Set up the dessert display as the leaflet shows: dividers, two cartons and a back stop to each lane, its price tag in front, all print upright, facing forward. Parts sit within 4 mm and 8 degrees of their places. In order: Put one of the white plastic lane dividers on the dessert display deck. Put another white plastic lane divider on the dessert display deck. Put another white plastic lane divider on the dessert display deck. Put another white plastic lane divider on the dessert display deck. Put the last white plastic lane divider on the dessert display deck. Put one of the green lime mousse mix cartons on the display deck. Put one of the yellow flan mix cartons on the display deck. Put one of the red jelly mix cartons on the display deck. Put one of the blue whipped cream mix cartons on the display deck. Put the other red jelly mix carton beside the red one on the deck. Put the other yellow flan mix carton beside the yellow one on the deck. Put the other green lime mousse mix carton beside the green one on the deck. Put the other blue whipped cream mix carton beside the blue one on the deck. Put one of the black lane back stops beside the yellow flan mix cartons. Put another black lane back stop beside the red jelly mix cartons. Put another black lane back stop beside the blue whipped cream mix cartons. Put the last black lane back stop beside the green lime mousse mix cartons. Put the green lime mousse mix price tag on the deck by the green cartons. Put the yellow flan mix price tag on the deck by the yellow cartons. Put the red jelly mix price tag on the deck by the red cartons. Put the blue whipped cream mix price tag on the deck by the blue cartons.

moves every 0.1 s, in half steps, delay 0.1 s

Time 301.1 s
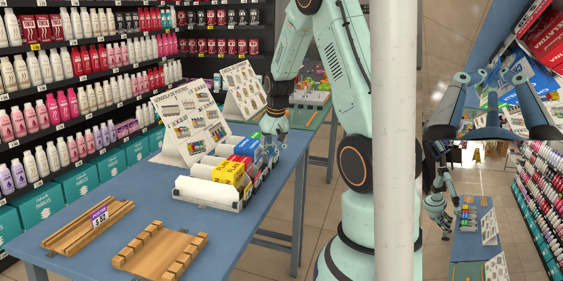C521 R547618527496597524410486541001t500489647i506504646m494504646e561494453

hold
hold
R495506502502500501500
R491514505504498501500
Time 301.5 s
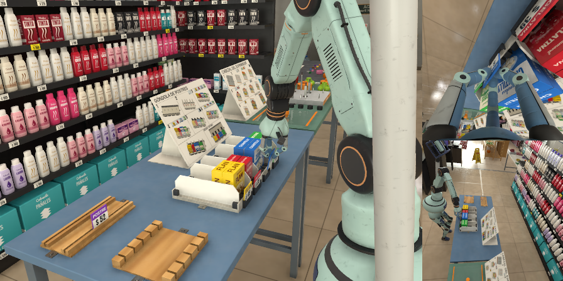C521 R547619527496597524410486541001t500489647i506504646m494504646e560495454

R492522503
R495526502502500501500
R496518500
hold
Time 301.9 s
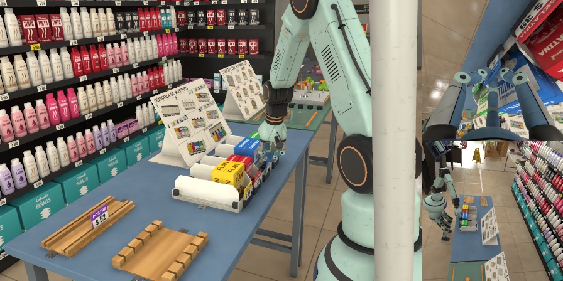C521 R546623528496596526410485541001t500489647i506504646m494504646e559497457

R496498500
R493500502
R490502498493500502500
R491502494484500502500
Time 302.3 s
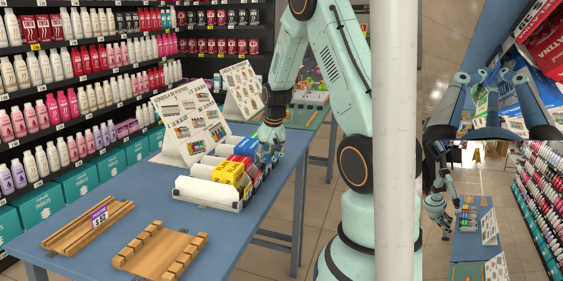C521 R545624528495596526410485541001t500489647i506504646m494504646e558497458

R497504501480500503500
R502510507481500505500
R503514510486500509500
R503516510492500514500
